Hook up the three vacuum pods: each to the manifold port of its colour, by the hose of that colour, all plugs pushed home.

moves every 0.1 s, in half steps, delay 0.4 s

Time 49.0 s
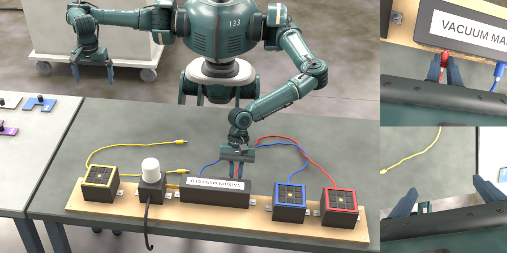C540 R416733585500600499401500513110e394704652 L535783507494588453401501514014e600719571

L495500467
L496500477493500504500
L498500489494500502500
L499500496497500503500
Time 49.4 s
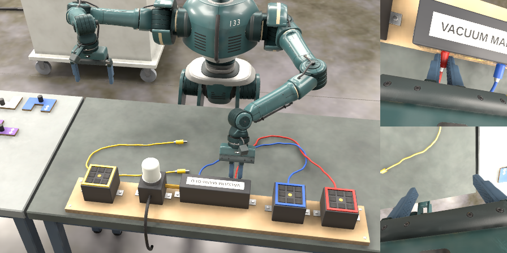C540 R416733585500600499401500513110e394704652 L535783507494589454401501514014e600719571

L500500503499500501500
hold
L498500504
hold
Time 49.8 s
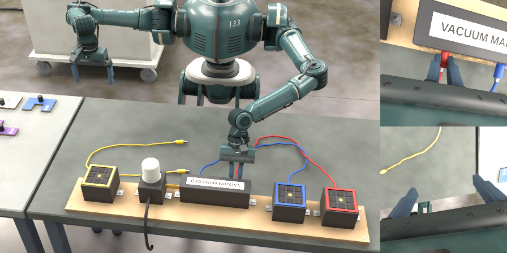C540 R416733585500600500401500513110e394704652 L535783507494588454401501514014e600719571

hold
L500500500
hold
hold
hold
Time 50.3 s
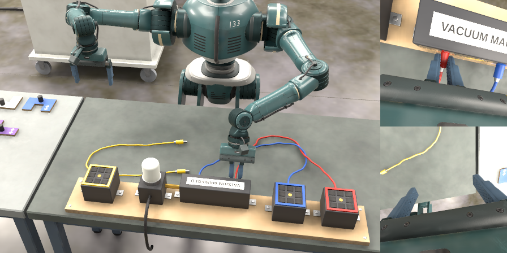C540 R416733584500600500401500513110e394704652 L535783507494588453401501514014e601719571

L501500501500500500522
hold
hold
hold
hold
